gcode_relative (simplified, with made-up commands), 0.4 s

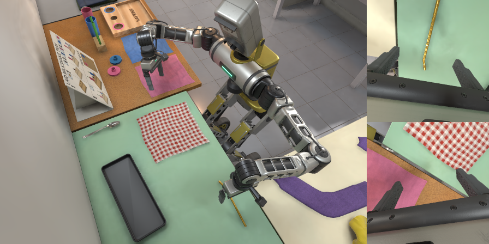R 389 -171 134, 1 30 -95, 76 61 21, 110. L 395 445 94, 0 0 -100, 99 -16 0, 110. Base. Camera 709 603 1022, -28 -48 -83, -85 53 -1

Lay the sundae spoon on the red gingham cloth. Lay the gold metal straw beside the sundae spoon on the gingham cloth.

T1 G91 G1 X37.1 Y19.7 Z-7.1 A2.5 B3.2 C-22.1 S73.6
